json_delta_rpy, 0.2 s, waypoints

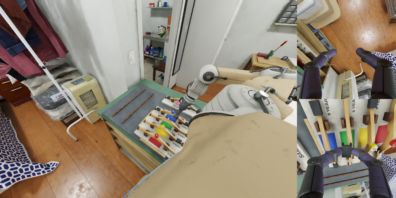R 195 -475 139, 20 17 -97, 2 98 18, 14, tips 0 -15 145, 0 15 145. L 374 249 228, -1 0 -100, 39 92 0, 41, tips 0 29 146, 0 -29 146. Base. Head -48 43. Camera 69 -64 650, 49 -55 -68, -75 -67 0

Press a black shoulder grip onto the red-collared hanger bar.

{"right": {"position": {"x": 39.1, "y": 50.9, "z": 9.3}, "rotation": {"roll": 1.7, "pitch": 2.8, "yaw": 2.5}, "grip": 0.00, "thumb": {"thumb_x": 0.0, "thumb_y": 30.6, "thumb_z": -17.7}, "index": {"index_x": 0.0, "index_y": -44.0, "index_z": -30.0}}, "left": {"position": {"x": 0.0, "y": 0.0, "z": 0.2}, "index": {"index_x": 0.0, "index_y": -0.6, "index_z": -0.1}}}
